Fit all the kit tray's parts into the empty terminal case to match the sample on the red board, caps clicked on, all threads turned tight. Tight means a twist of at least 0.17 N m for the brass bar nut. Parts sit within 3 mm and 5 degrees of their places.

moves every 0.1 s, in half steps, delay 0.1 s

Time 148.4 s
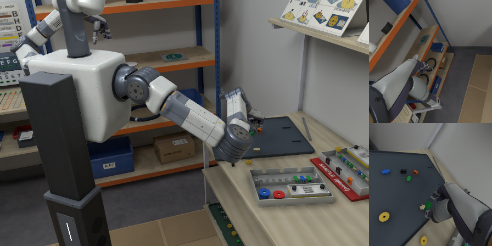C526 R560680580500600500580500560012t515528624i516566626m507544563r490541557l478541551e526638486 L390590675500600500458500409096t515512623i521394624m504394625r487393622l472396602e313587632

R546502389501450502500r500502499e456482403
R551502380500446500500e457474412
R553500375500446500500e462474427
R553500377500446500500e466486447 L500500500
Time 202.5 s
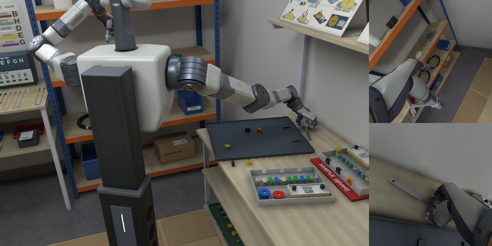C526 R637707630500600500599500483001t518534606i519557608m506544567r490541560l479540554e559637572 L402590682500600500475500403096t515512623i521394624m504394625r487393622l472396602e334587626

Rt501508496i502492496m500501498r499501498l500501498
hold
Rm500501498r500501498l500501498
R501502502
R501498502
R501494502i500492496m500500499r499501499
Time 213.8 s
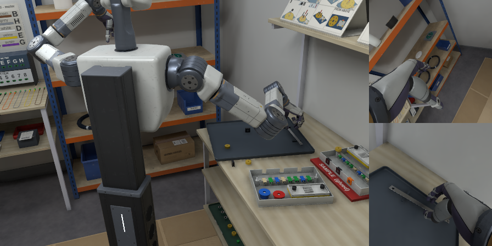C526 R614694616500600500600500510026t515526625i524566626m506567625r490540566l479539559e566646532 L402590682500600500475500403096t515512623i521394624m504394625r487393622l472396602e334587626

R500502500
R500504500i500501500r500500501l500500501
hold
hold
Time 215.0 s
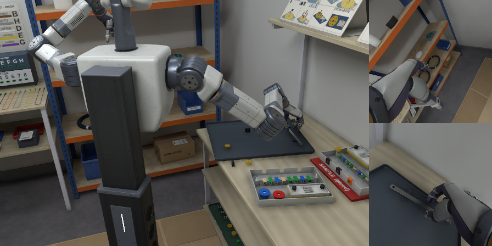C526 R614696616500600500600500510023t515528625i524565625m506566625r490540566l479539560e565647533 L402590682500600500475500403096t515512623i521394624m504394625r487393622l472396602e334587626

R500522500
R500512500
hold
hold
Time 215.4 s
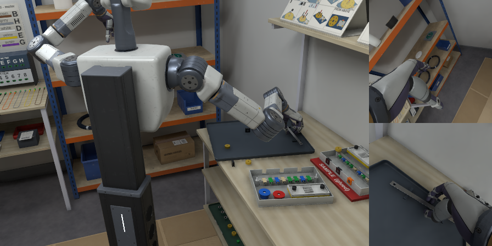C526 R614701616500600500600500510023t515528625i524565625m506566625r490540566l479539560e564648533 L402590682500600500475500403096t515512623i521394624m504394625r487393622l472396602e334587626

hold
hold
hold
R500498500
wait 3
Rt500506500i500497501m500495500
hold
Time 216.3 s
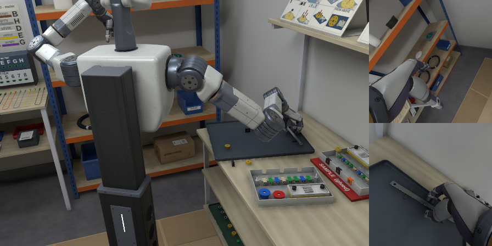C526 R614701616500600500600500510023t515528625i524565625m506566625r490540566l479539560e564648533 L402590682500600500475500403096t515512623i521394624m504394625r487393622l472396602e334587626

Ri500496500m500495500
Rt500505500i500493500m500495500
Rt500505500m500495500
Rt500501500i500499500m500499500
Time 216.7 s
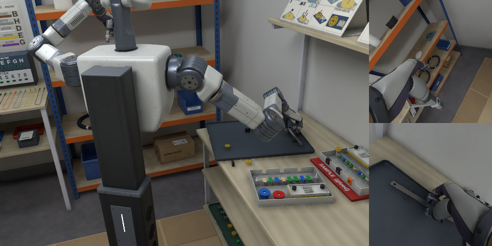C526 R614701616500600500600500510010t515534625i524560626m506560626r490540566l479539560e564648533 L402590682500600500475500403096t515512623i521394624m504394625r487393622l472396602e334587626

Rt501507497i499498498m500497498r500500499l500500499
Rt501514494i499495497m499494496r500500497l501500497
R500490500t502518493i498492497m499492496
R502468499500498500500t502517494m499491496r500500497
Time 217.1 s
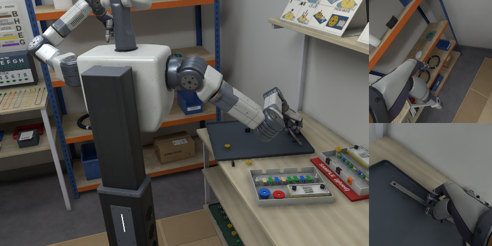C526 R614701616500600500600500510008t515536624i524559625m506559625r490540565l479539558e564648533 L402590682500600500475500403096t515512623i521394624m504394625r487393622l472396602e334587626

R499442494500494500500t501517494i498491497r500500497l501500497
R495418483500486500500r500500497e530458463
R489418464500478500500r500500497e539436435
R482438438500472500500r500500497l500500498e538422405
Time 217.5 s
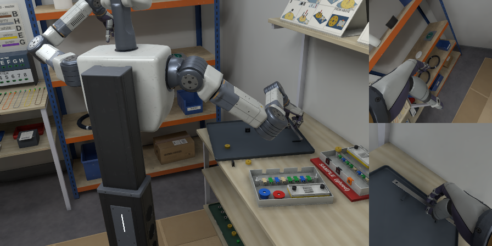C526 R613691614500600500599500514007t515537624i523559625m506558625r490540561l479539555e567644530 L402590682500600500475500403096t515512623i521394624m504394625r487393622l472396602e334587626

R474464420499468503500e517440388
R466480412499464503500e483482385
R467488408501462502500r500501498l500501498e446528386
R468494401500460500500e421550388
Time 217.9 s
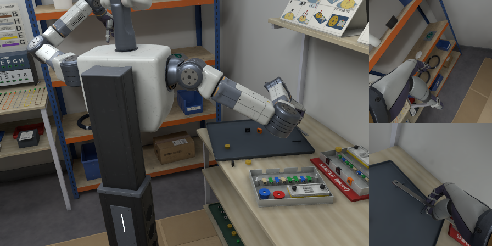C526 R609682601500600500594500534007t515537624i523559625m506558625r490540559l479539553e570634510 L402590682500600500475500403096t515512623i521394624m504394625r487393622l472396602e334588626

R466498386500452500500e411534379
R464498376500446500500r499501499l500501499
R462498371500442500500
R461498369498440501500e400484391
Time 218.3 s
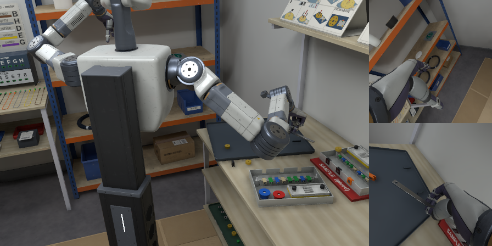C526 R600682576500600500575500566007t515537624i523559625m506558625r490541557l479541551e549638480 L402590682500600500475500403096t515512623i521394624m504394625r487393622l472396602e334587626

R460496371498440501500t500516494r500502499l500501500e386516423
R460498373500440500500e379544452
R459500374501442502500e387550475
R458502372501444502500e402544490
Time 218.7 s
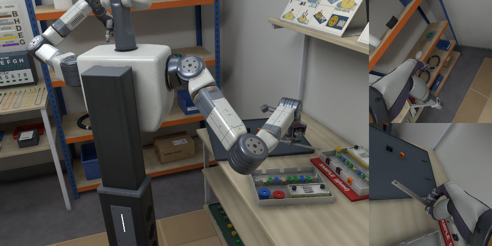C526 R593681551501600499544500590007t515537624i523559625m506559625r490543556l478542551e526643468 L402590682500600500475500403096t515512623i521394624m504394625r487393622l472396602e334588626

R459504374499448503500e420526491
R460510378499452503500e436522497
R464522396499462503500e451514497
R470534419499472503500
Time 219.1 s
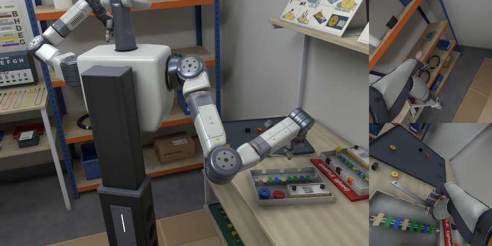C526 R585681529501600499515500599007t515537624i523559625m506559625r490543556l478542551e514647467 L402590682500600500475500403096t515512623i521394624m504394625r487393622l472396602e334587626

R482544453499482503500
R495542483499490503500
R499528498
hold
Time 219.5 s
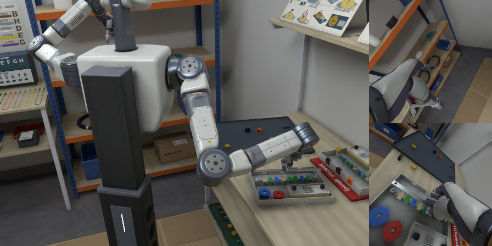C526 R581688518501600500501500600007t515537624i523559625m506559625r490543556l478542551e509648467 L402590682500600500475500403096t515512623i521394624m504394625r487393622l472396602e334587626

hold
R498500501
hold
hold
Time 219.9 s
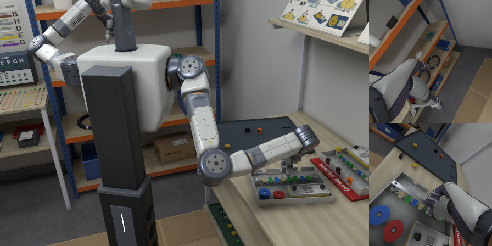C526 R581690518500600499501501600007t515537624i523559625m506559625r490543556l478542551e509648467 L402590682500600500475500403096t515512623i521394624m504394625r487393622l472396602e334587626

R501504502500494500500
R501508502502492499500
R501510502
R500508500501498502500
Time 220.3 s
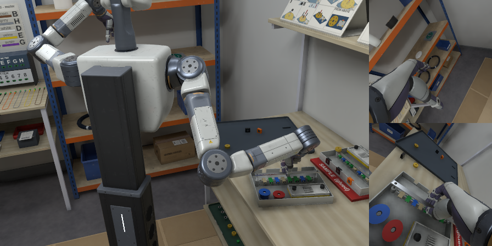C526 R581691518500600500498500600007t515537624i523559625m506559625r490543556l478542551e510649467 L402590682500600500475500403096t515512623i521394624m504394625r487393622l472396602e334587626

hold
hold
hold
hold
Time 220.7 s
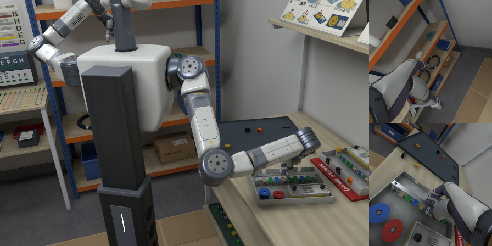C526 R581692518499600500497500600007t515537624i523559625m506559625r490543556l478542551e510649467 L402590682500600500475500403096t515512623i521394624m504394625r487393622l472396602e334587626

R497500499499500498500
R497502499
R499504498
R500504500
hold
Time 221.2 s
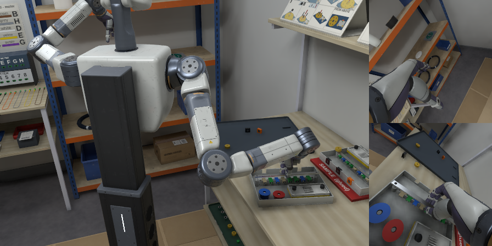C526 R581692518500600500497500600007t515537624i523559625m506559625r490543556l478542551e510649467 L402590682500600500475500403096t515512623i521394624m504394625r487393622l472396602e334587626

R500504500
R500506500
R500508500
R500508500
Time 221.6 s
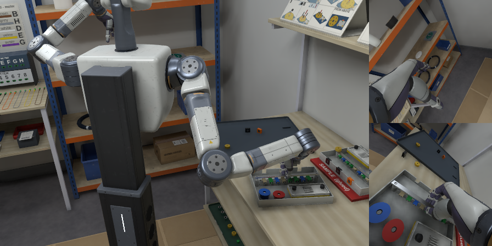C526 R581694518500600500497500600007t515537624i523559625m506559625r490543556l478542551e509649468 L402590682500600500475500403096t515512623i521394624m504394625r487393622l472396602e334587626

R500508500
R500506500
R500504500
hold
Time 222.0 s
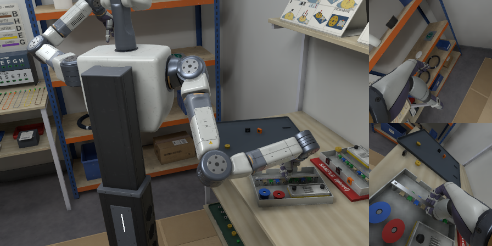C526 R581695518500600500497500600007t515537624i523559625m506559625r490543556l478542551e509650468 L402590682500600500475500403096t515512623i521394624m504394625r487393622l472396602e334587626

hold
R500500500t500512496i500493498m500493497
R500498500t500504499i500498499m500497499
Rt500499500i500501500m500501500
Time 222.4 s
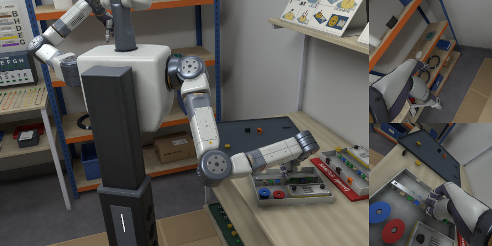C526 R581695518500600500497500600007t515537624i523559625m506559625r490543556l478542551e509650468 L402590682500600500475500403096t515512623i521394624m504394625r487393622l472396602e334587626

R500492500t500497500i499503500m500503500
R500478500i499503500m500504500
R500462500t500498500
R500448500t500497500i501501500r500498504l500500503
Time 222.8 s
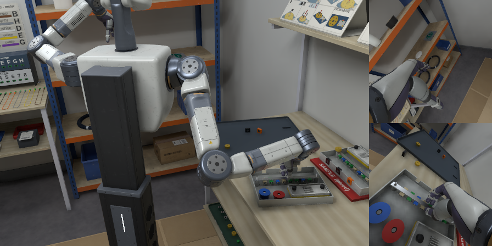C526 R581693518500600500497500600012t514534624i523561625m506561625r490543556l478542551e509649468 L402590682500600500475500403096t515512623i521394624m504394625r487393622l472396602e334587626

R500438500i501501500r500499504l501498505
R500440500r500498507l501497504e509498500
R500452500l501498504e506514513
R501472502r500499505l500500503e505516515
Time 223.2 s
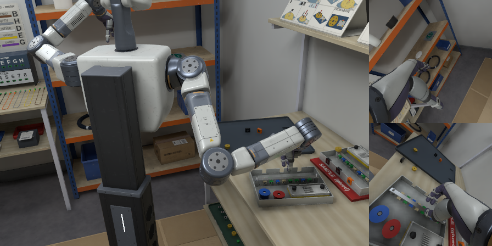C526 R581682518500600499497501600017t514531624i523563625m506563625r490541561l479540555e511646466 L402590682500600500475500403096t515512623i521394624m504394625r487393622l472396602e334587626

R500488500t501499501r500500502l500500503
Rr500500502
hold
hold
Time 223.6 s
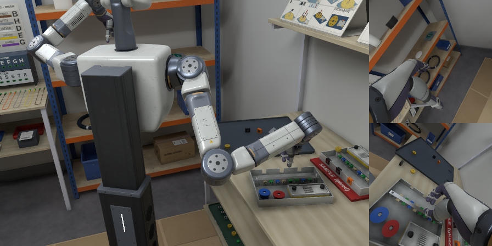C526 R581679518500600500497500600018t515530625i523563625m506563625r490540566l479539559e511648468 L402590682500600500475500403096t515512623i521394624m504394625r487393622l472396602e334587626

Rt500499500i500502501
Rt499490502i499513503m500493494
Rt500475502i498528502m499481476
Rt500464499i494535499m500480460
Rt501467497i495529496m500489459
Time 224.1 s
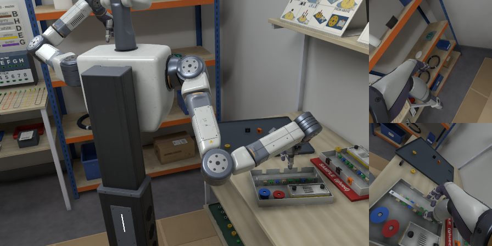C526 R581679518500600500497500600036t515515627i522583628m505549610r490540566l479539559e511648468 L402590682500600500475500403096t515512623i521394624m504394625r487393622l472396602e334587626

Ri494516496m501498477
Rm501500491
Rm501501496
Rm500501496
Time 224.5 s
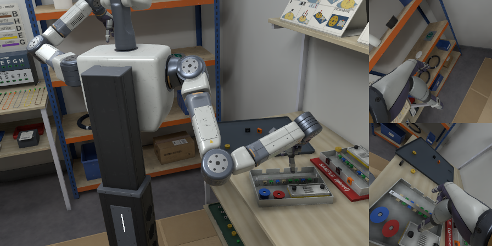C526 R581679518500600500497500600071t515488623i516605624m506542578r490540566l479539559e511648468 L402590682500600500475500403096t515512623i521394624m504394625r487393622l472396602e334587626

R498500512t500516501i500489501
R495500533
R489500561t500514501i500487501
R486502584t500511500i500487500
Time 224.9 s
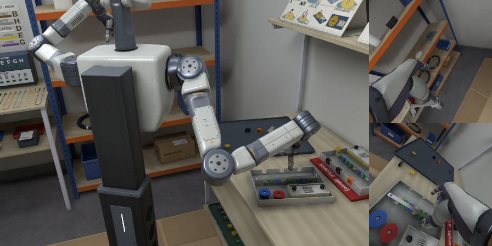C526 R580679522500600500497500600052t515502624i516595625m506544574r490540566l479539559e512649468 L402590682500600500475500403096t515512623i521394624m504394625r487393622l472396602e334587626

R482502606502502499500t500513500i500487500
R480502620502504499500t500513500i500488500
R479500629t500511500i500488500
R478500631500504500500t500509500i500488500
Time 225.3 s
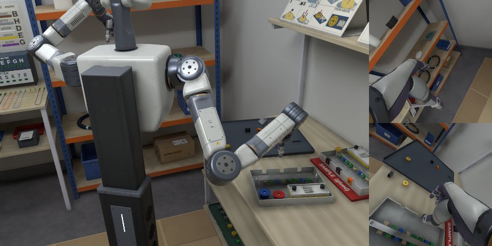C526 R577679543500600500498500600031t515516625i515580625m506544574r490540566l479539559e516653473 L402590682500600500475500403096t515512623i521394624m504394625r487393622l472396602e334587626

R477500632500504500500t500508500i500488500e550532559
R477502632502506499500t500509500i500495500
R478502630t500503500i500495500
R477500632502504499500t500504500
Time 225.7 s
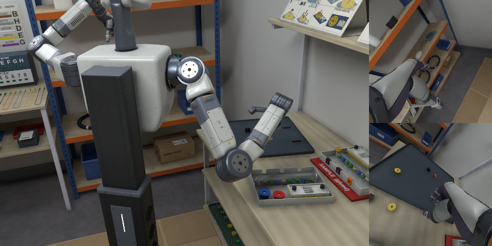C526 R573680569500600500502500600015t515526625i516568625m506543574r490540566l479539559e526659484 L402590682500600500475500403096t515512623i521394624m504394625r487393622l472396602e334587626

R478500630500504500500t500504499i500494499
R478502631500506500500t500501500i500499500
R478502630502506499500t500507498i500493498m500500499r500500499e541520600
R477502632t499500500i499501500m501500500r500500501e532520610
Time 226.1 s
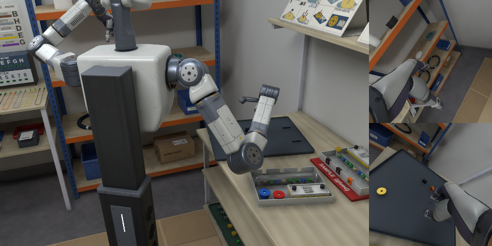C526 R569680595500600499505501600010t515529624i516564625m506543574r490540566l479539559e538662500 L402590682500600500475500403096t515512623i521394624m504394625r487393622l472396602e334587626

R478506630503504501500m500500501
R479514629t500497501m500500501r500500501
R481532608502504499500
R485552576
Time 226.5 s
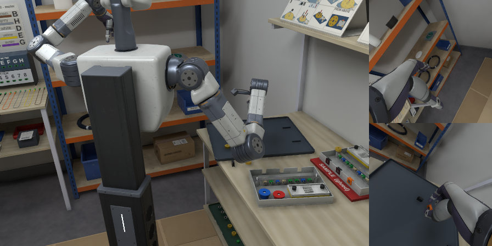C526 R565682620500600500507500600010t515529624i515564625m506543575r490540566l479539559e544665522 L402590682500600500475500403096t515512623i521394624m504394625r487393622l472396602e334587626

R490564543
R496558515
R501540502
hold
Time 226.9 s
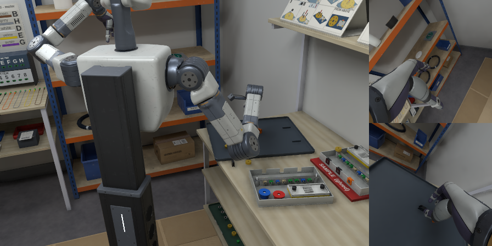C526 R564693628500600500508500600010t515529625i515564625m506543575r490540566l479539559e541668529 L402590682500600500475500403096t515512623i521394624m504394625r487393622l472396602e334587626

R499506498
R499502498
hold
hold
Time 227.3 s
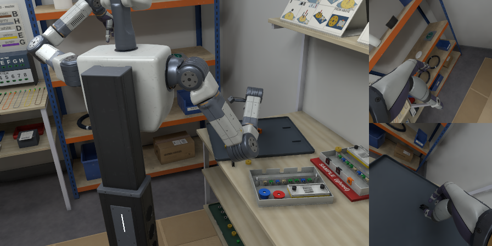C526 R564694628501600500508499600010t515529625i515564625m506543575r490540566l479539559e541668529 L402590682500600500475500403096t515512623i521394624m504394625r487393622l472396602e334587626

R499510498
R498520496499500503500
R498526496
R500522500
R500518500
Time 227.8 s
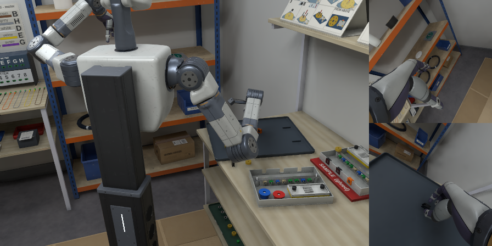C526 R563697628499600500508500600010t515529625i515564625m506543575r490540566l479539559e540668528 L402590682500600500475500403096t515512623i521394624m504394625r487393622l472396602e334587626

R500512500
R500506500
hold
hold
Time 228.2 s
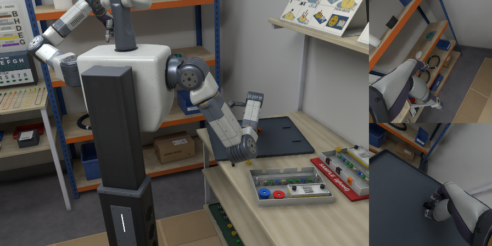C526 R563700628499600500508500600010t515529625i515564625m506543575r490540566l479539559e539669528 L402590682500600500475500403096t515512623i521394624m504394625r487393622l472396602e334587626

Rt500506500i500496501
hold
Rt500506500i501495500
Ri501495500
Rt500505498i501493498m500500499r500500499
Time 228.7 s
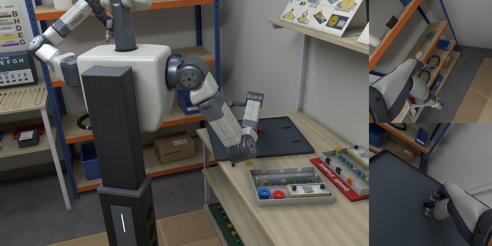C526 R563700628499600500508500600002t515535625i516560626m506543575r490540566l479539559e539669528 L402590682500600500475500403096t515512623i521394624m504394625r487393622l472396602e334587626

Rt500503500i500497500
Rt500505498i500495498
Rt501511497i502490497m500500497r500500497l500500498
R500496500t501514495i502486494l501500497
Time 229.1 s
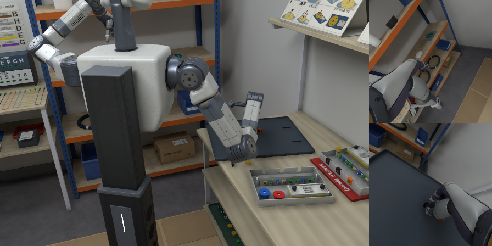C526 R563700628499600500508500600000t515536624i516558626m506543574r490540566l479539559e539669528 L402590682500600500475500403096t515512623i521394624m504394625r487393622l472396602e334587626

R500478500m500500497r500500497
R502454499i502486495m500500497r500500497l501501498e508496508
R503426492t501514495m500500497r500500497l501500498
R508410479m500500497r500500497l500500498
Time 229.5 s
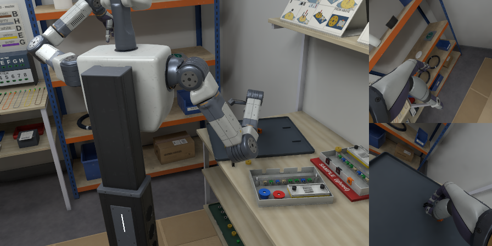C526 R564694628499600500508500600000t515537624i516557625m506544570r490540562l479540556e541668528 L402590682500600500475500403096t515512623i521394624m504394625r487393622l472396602e334587626

R524420444
R536442408500498500500t502513496m500500497r500501497l500500498
R547470382498496501500e506482408
R550484374498496501500e491484404
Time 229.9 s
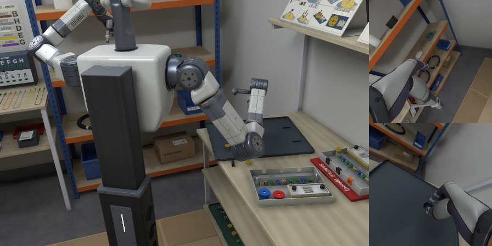C526 R567681618500600501508500600000t515537624i516557625m506544567r490540559l479540554e545665522 L402590682500600500475500403096t515512623i521394624m504394625r487393622l472396602e334587626

R550496374498496501500t502513496i502488496m500500497r499501498l500501498e479486407
R548500375t502512496i502489496
R550502374498496501500t502511496
R550502374t501510497i502490496m500501499r500502499l500501499
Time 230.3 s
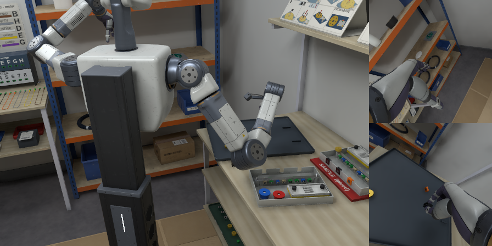C526 R578679590500600500505500600000t515537624i516557626m507544564r490541556l478541551e540661499 L402590682500600500475500403096t515512623i521394624m504394625r487393622l472396602e334587626

R552502373500496500500t501509497i501491497m500501499
R551502376500496500500
R551500376t502512496i502489496
R550502374498496501500t501512496i502488495
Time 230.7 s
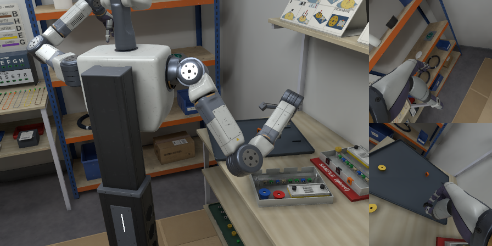C526 R588679565500600501502499600000t515537624i516557626m507545563r490543556l478541551e534657487 L402590682500600500475500403096t515512623i521394624m504394625r487393622l472396602e334587626

R548508375t501511496e482482464
R545518382i502488496
R536538408498498501500t501513495i502487495
R524554435t502514495
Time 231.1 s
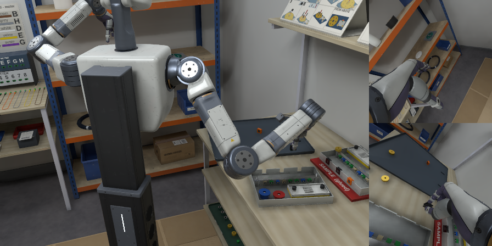C526 R596680544499600501501499600000t515537624i516557625m507545563r490543556l478541551e531654482 L402590682500600500475500403096t515512623i521394624m504394625r487393622l472396602e334587626

R513558468
R504548489
R500528500
hold
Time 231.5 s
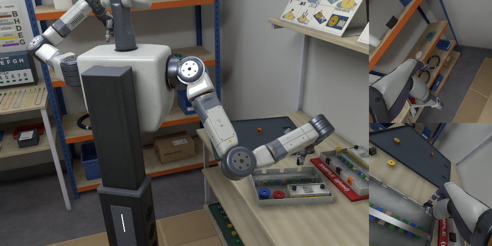C526 R599690535499600500500500600000t515537624i516557625m507545563r490543556l478541551e529655481 L402590682500600500475500403096t515512623i521394624m504394625r487393622l472396602e334587626

R500502500
hold
hold
R501502502502502499500
R501504502506506499500
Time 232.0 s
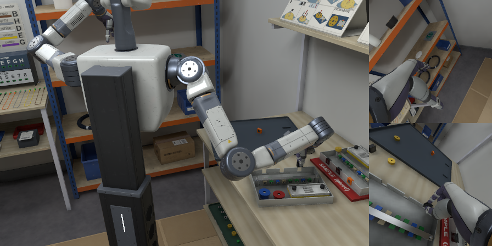C526 R599692535499600500500500600000t515537624i516557625m507545563r490543556l478541551e529655481 L402590682500600500475500403096t515512623i521394624m504394625r487393622l472396602e334587626

R499506503507508501500
R498508501
R500506500
R502506499
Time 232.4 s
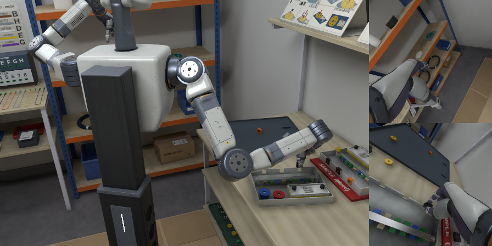C526 R599693536499600503504497600000t515537624i516557625m507545563r490543556l478541551e527657482 L402590682500600500475500403096t515512623i521394624m504394625r487393622l472396602e334587626

R500508500
R500510500
R500512500
R500512500
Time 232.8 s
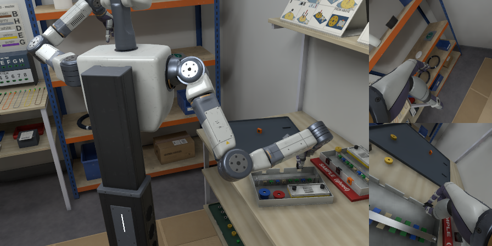C526 R599695535499600503504497600000t515537624i516557625m507545563r490543556l478541551e527657482 L402590682500600500475500403096t515512623i521394624m504394625r487393622l472396602e334587626

R500512500
R500512500
R500512500
R500510500
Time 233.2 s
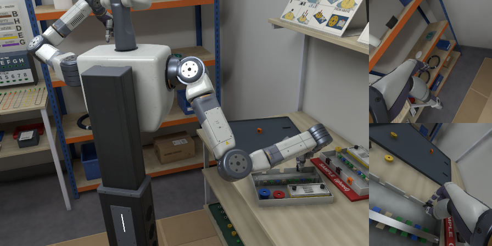C526 R599697535499600503504497600000t515537624i516557625m507545563r490543556l478541551e527657482 L402590682500600500475500403096t515512623i521394624m504394625r487393622l472396602e334587626

hold
hold
hold
Rt501507498i501493498
R500498500t500501500i500499500
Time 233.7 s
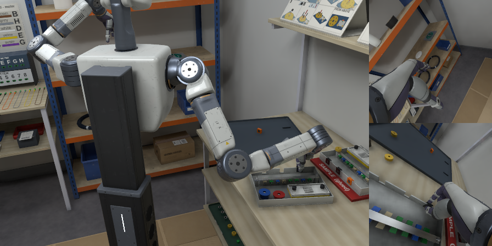C526 R599698535499600503504497600000t515537624i516557625m507545563r490543556l478541551e526658483 L402590682500600500475500403096t515512623i521394624m504394625r487393622l472396602e334587626

R500496500t500498500i500502500
R500492500t500496500i500504500
R500474500t500494500i499506500m500500502r500499502l500499501
R499452503t500494500i499506500m500500504r500497503l501498505
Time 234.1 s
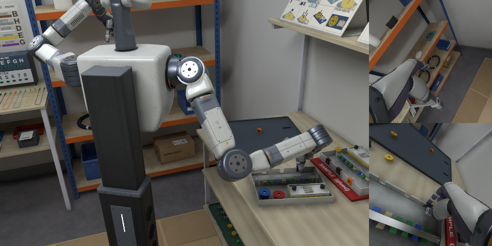C526 R599697535499600503504497600002t515535624i516559625m507545563r490543556l478541551e526657483 L402590682500600500475500403096t515512623i521394624m504394625r487393622l472396602e334587626

R496432521500506500500m500500505r500498506l500499504
R489426546500514500500m500497506r500499504l500499503
R479440583500522500500m500499506l500499505
R470464613498526501500r500500502l501499504
